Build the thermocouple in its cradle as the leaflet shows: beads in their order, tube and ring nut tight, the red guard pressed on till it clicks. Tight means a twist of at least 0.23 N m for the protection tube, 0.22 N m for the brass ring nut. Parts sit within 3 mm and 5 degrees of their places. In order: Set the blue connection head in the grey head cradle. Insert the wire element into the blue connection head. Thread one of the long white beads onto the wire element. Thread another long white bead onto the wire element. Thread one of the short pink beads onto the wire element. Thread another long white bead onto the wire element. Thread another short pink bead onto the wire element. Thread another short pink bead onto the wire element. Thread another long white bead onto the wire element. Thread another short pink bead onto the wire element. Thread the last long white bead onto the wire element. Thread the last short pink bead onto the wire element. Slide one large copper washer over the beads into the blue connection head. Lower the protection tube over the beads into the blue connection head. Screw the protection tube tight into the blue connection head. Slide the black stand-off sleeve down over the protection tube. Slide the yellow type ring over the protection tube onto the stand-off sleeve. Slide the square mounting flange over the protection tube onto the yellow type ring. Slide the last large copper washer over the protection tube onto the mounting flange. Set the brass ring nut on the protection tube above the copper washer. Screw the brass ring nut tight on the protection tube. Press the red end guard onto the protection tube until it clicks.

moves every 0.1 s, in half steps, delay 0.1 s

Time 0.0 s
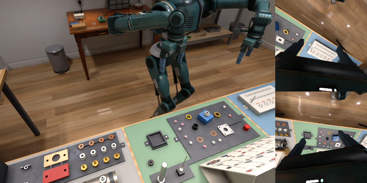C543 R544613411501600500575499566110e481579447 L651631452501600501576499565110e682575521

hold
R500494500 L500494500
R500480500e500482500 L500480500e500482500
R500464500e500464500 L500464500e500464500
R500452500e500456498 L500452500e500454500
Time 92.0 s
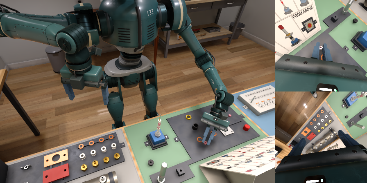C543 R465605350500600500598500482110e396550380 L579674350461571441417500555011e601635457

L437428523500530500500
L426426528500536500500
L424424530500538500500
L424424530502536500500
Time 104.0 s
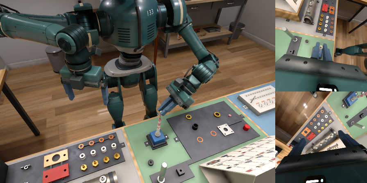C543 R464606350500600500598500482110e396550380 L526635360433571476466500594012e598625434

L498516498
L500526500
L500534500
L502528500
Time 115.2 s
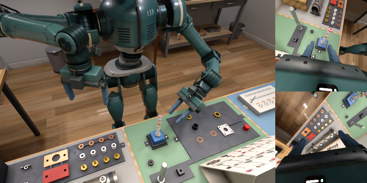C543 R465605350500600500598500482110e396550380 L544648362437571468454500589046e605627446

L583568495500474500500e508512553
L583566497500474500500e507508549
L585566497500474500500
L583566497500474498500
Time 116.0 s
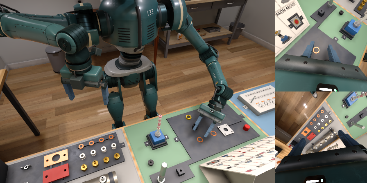C543 R465606350500600500598500482110e396550380 L577675361452570447426500567046e608630464

L516514498500494500500
L506506499
hold
L502500500
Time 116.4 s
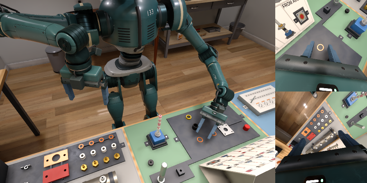C543 R465606350500600500598500482110e396550380 L580677361454570445423500564046e607630466

hold
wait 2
L494514497500500500492
L489528493
L489534493
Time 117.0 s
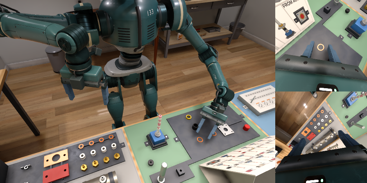C543 R465605350500600500598500482110e396550380 L580678360455570445423500564046e607631465

L492530495
L496522500
L498514500
hold
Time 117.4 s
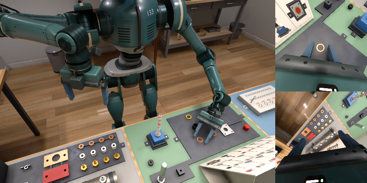C543 R465605350500600500598500482110e396550380 L578685359454570445423500564045e604633464

L502504498
L502504498500500498483
hold
L504504498500498498500
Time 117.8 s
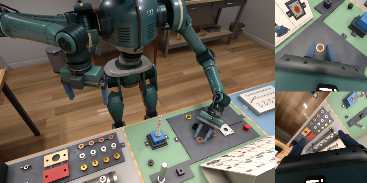C543 R464605350500600500598500482110e396550380 L578685360454570446424500564030e604633463

hold
L500504500
L500504500500500500493
L500504500500500500504
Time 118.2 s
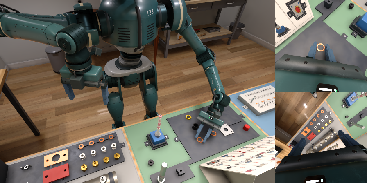C543 R464605350500600500598500482110e396550380 L578685359455570445423500564027e604633463

hold
hold
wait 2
L500486500
L496464502
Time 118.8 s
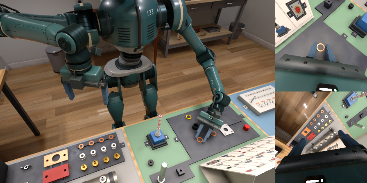C543 R464605350500600500598500482110e396550380 L578685359455570445423500564027e604633464

L484438500500504500500
L470426503500510500500
L451422507500518500500
L435422509502526500500
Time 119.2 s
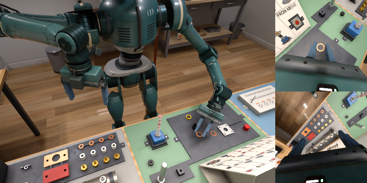C543 R465605350500600500598500482110e396550380 L574672360453571447426500567027e607630464

L425424508502530500500e502492468
L423424507500530500500
L424422510500528502500
L424422510500530502500
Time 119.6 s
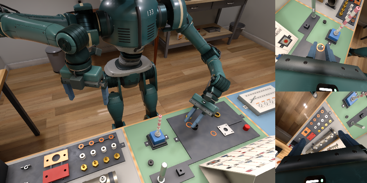C543 R465606350500600500598500482110e396550380 L558655362443571459442500581027e608628458

L424426510500530500500
L425430508500530500500
L424444500502524500500
L422458491502516502500
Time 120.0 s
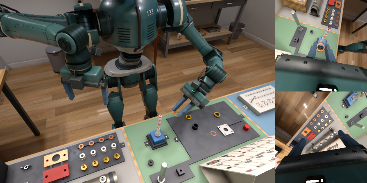C543 R465605350500600500598500482110e396550380 L542639364435571472461500592027e607624446

L431476486500508502500
L445490486
L463500488
L481502492
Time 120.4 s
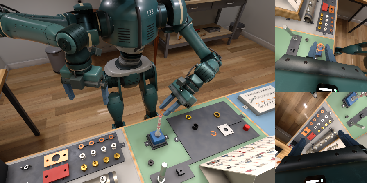C543 R465605350500600500598500482110e396550380 L528634361433571476466500594027e601624435

L492502495
L496500498
hold
hold
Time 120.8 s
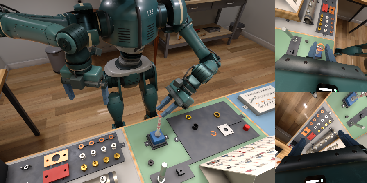C543 R465605350500600500598500482110e396550380 L526635360433571476466500594027e599624434

hold
L500510502
L500526502
L500546502
L502564500
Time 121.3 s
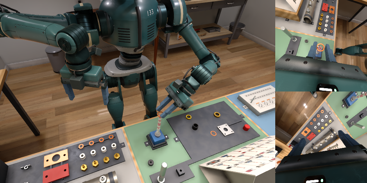C543 R465605350500600500598500482110e396550380 L526637361433570476466500594027e599625435

L502582500e485530525
L502592500
L500592500
L500584500
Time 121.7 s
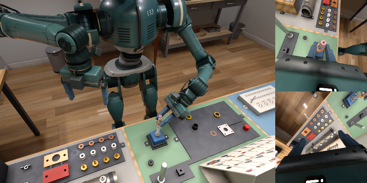C543 R465605350500600500598500482110e396550380 L526654361433570476466500594027e596631440

L500562500
L502538500
L502524500
L500516500
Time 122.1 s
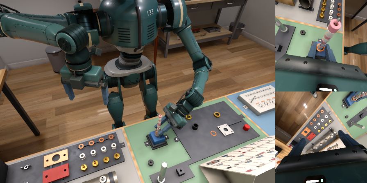C543 R465605350500600500598500482110e396550380 L526668361433570476466500594027e594634443

L500514500
L500516498
L502512498
L502510500500500498510
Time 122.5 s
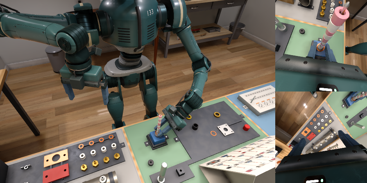C543 R464605350500600500598500482110e396550380 L526670361433570476466500594028e593635443

hold
hold
hold
L500498500
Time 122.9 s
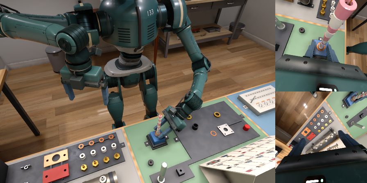C543 R465606350500600500598500482110e396550380 L526672361433570476466500594038e593635443

hold
hold
R517508490 L515494506
R536518480 L535490512500498500507
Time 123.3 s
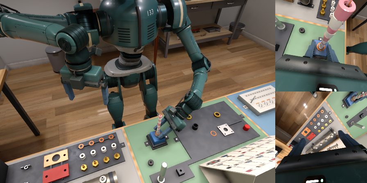C543 R465606350500600500598500482110e396550380 L526671361433570476466500594038e593635443

R560528466 L562492521500496500500
R577536456 L581498529500492500500
R586540451 L591506532500488500500
R588542449498500500460e593502456 L597510531500484500500e537490566
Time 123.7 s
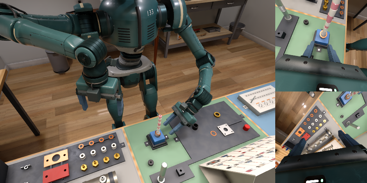C543 R478612342499600501598501482110e408549372 L541670366435571473462500592045e600633450

R588544449498498500460e595508460 L597512531500482500500
R586544449500498498460e597518464 L595514533500482500500
R588542449500500498460 L597514533500482500500
R588542449498500500460 L593512531500482500500
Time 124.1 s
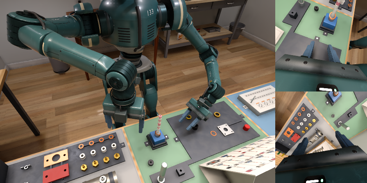C543 R497621331500600501599501483088e429551363 L562673373439571464450500587045e608629464

R588542449498500500461 L576510525500486500500
R586544449 L554508518500490500500
R584550451 L533506510500494500500
R576556454 L520504504
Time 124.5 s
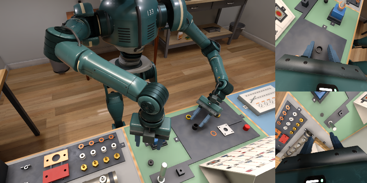C543 R516631320499600501598501483052e451560359 L577675377442571459442500581045e613625474

R552558470 L510502501500498500500
R526556483 L504500502
R509540491
R502524496
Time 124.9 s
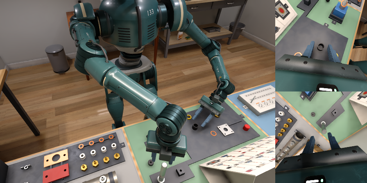C543 R526643315500600501598500483044e469572361 L579676378443570458441500581045e613625475

R500512498
hold
hold
hold
R500482502
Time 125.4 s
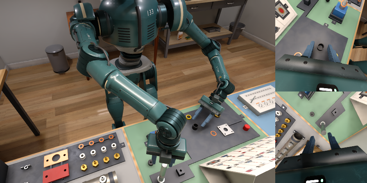C543 R526645314500600500598500483044e470574361 L578676378443570458441500581045e613625475

R502470504
R502486504
R501512506
R500520502
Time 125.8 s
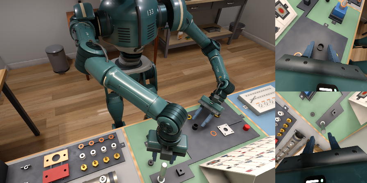C543 R526641315500600500598500483044e469572361 L578676378443570458441500581045e613625475

R500516500
R500510500
hold
R500502500
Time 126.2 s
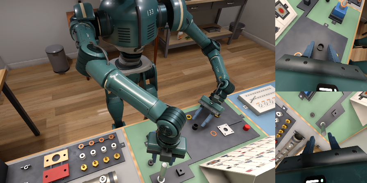C543 R526645315500600500598500483044e470574361 L578676378443570458441500581045e613625475

hold
R500500500
hold
R500502500500500500485
R504520498
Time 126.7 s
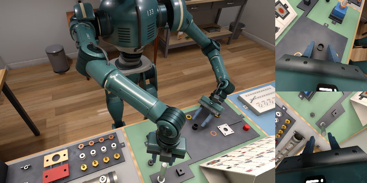C543 R526645315500600500598500483044e470574361 L578676378443570458441500581045e613625475

R508540499
R512550499
R510548497
R502558502
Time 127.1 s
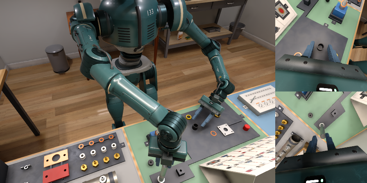C543 R528650314501600499598499482029e473578362 L578675378443570458441500581045e613624475

R496564504 L501504494502500500500
R491566505505498507500
R487566509507498509470
hold
